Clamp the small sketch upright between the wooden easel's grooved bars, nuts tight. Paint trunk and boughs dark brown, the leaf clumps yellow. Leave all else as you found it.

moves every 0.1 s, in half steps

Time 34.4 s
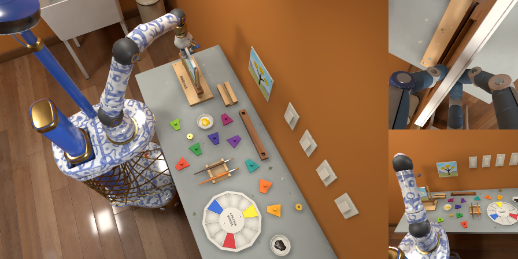C565 R470810498507600503407508464011t500483647i508509644m492509644e422722433

R500508500
R498510499
R498510499
R500508500
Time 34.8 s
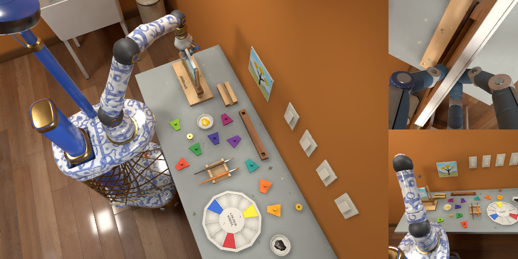C565 R470811498507600503407508464011t500483647i508509644m492509644e422722433

R500498500
hold
hold
hold
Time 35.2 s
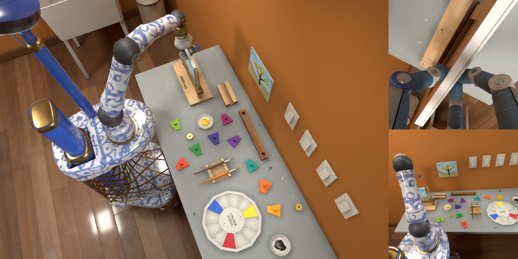C565 R470811498507600503407508464011t500483647i508509644m492509644e422722433

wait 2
R501500498t500507497i498495498m502496498
Rt500502500i499499500m501499500
Rt500499500i501500500m499500500
Rt500499500i501501500m499501500
Rt500499499i502501500m498501500
Rt500498499i503501500m497501500
Rt500494499i509503501m491503501
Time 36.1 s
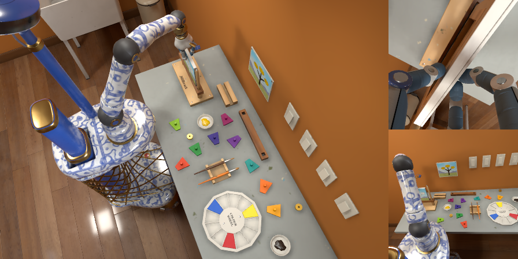C565 R470811498507600503407508464016t500480647i509510644m491510644e422722433

Rt500490499i515505502m486505502
Rt500493499i512504502m488504502
Ri508502502m492502502
hold
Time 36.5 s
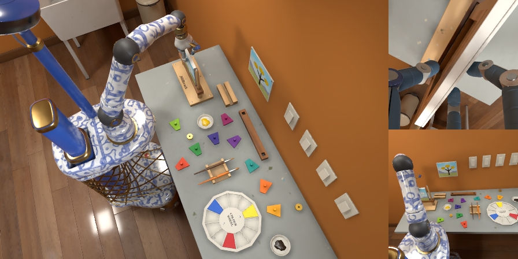C565 R470811498507600503407508464038t500471646i522514646m478514646e422722433

Rm498500501
Ri501500500
hold
hold
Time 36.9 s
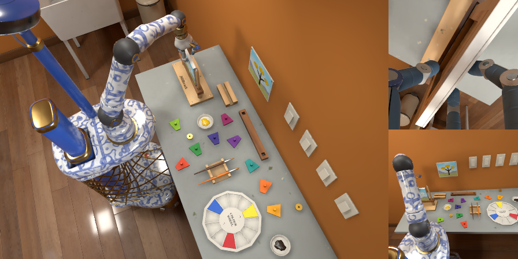C565 R470811498507600503407508464040t500472646i524514647m476514647e422722433

hold
hold
hold
hold
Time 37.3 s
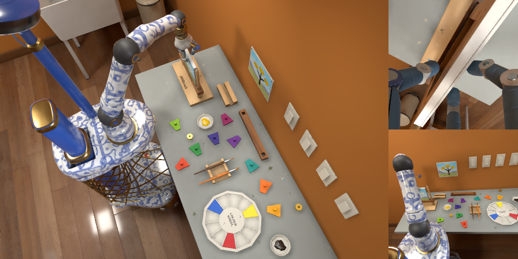C565 R470811498507600503407508464040t500472646i524514647m476514647e422722433

hold
hold
hold
R500488500i501500500m499500500
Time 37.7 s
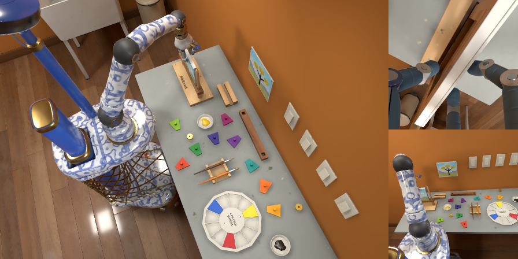C565 R470811498507600503407508464040t500472646i524514647m476514647e422722433

R500476500t500498501i502501500m497501500
R498456499
R500438500t500498500i502501500
R504426502504506495500
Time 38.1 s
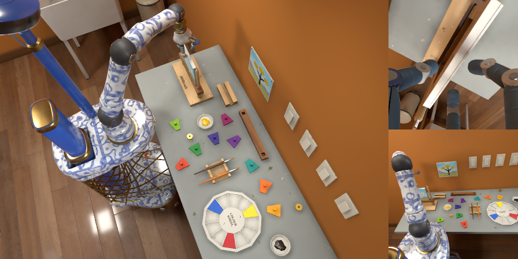C565 R470800498508600503407508465044t500470647i526515647m474515647e420721432

R510422502512516488500t500498500i502501500m498501500
R519434502526530481500t500497500i503502500m497502500
R526454501537544477500i503501500
R527470499539554480500t500496500i504502500m496502500
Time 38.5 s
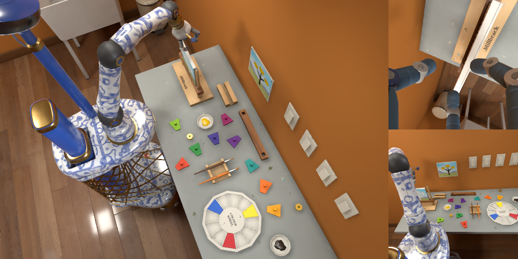C565 R474788499522596517404524488050t500467647i528517647m471516647e411715425

R527478499542558488500t500498500i502501500m498501500
R525484498542558495500t500495500i505503500m495503500
R524488495541560501500t500498500i502501500m498501500
R522490495541560507500t500494500i505503500m495503500
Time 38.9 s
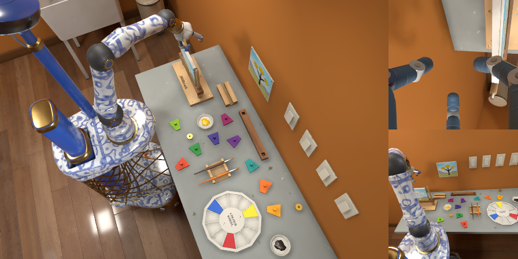C565 R481784499539586534413522545059t500463647i532519647m467519647e403712420

R523492493541560512500
R523492493538560517500
R521492492536558518500i502501500
R522492490537558521500
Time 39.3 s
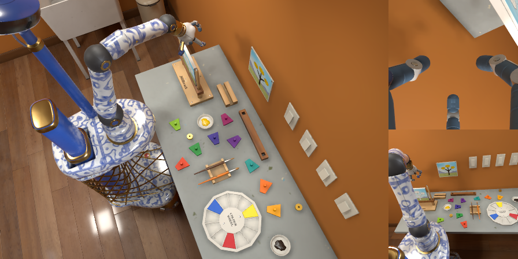C565 R486782497545581539441493581066t500459647i536521647m464520647e401712419

R520494489535556525500
R518496490528546521500
R511498494518534514500
R506498496510518507500
